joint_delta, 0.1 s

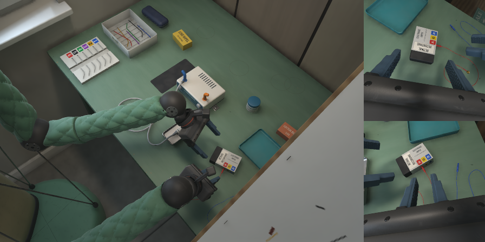R joints 16 8 -29 97 -155 60 -13, 793 45 885, 54 49 -68, 68 -73 0, 26. L joints 7 -8 6 104 16 -71 145, 787 163 883, 63 -32 -70, -45 -89 0, 91. Torso joints 882. Camera 702 -324 1894, -2 50 -87, 100 3 0

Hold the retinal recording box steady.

R502502499499506501496494 L500500500499500500500487
